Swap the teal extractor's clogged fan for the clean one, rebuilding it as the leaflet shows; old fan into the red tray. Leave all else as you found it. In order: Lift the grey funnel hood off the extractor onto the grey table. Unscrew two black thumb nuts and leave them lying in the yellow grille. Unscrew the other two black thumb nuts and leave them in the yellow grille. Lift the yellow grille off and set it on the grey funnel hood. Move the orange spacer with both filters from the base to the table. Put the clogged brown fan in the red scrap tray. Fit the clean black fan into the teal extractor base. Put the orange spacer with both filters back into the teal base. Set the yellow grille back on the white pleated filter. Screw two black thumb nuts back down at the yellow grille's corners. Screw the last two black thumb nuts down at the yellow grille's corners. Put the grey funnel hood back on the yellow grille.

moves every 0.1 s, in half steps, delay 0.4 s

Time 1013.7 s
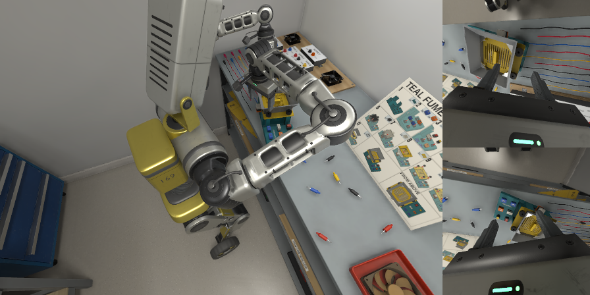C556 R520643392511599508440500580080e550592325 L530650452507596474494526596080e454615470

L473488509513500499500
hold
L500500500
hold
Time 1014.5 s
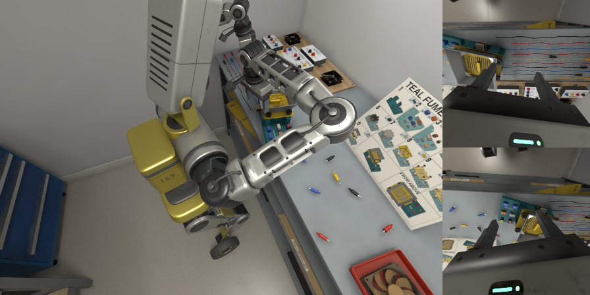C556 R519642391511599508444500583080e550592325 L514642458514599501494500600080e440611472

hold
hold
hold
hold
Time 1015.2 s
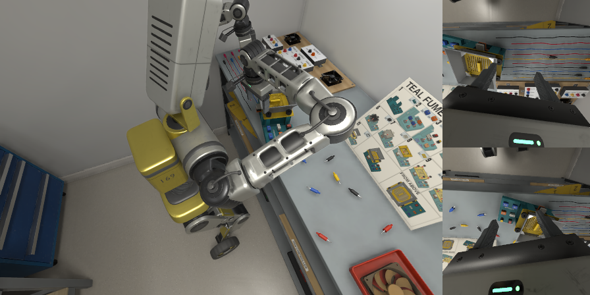C556 R519642391511599508444500583080e550592325 L514642458514599501494500600080e440611472

done
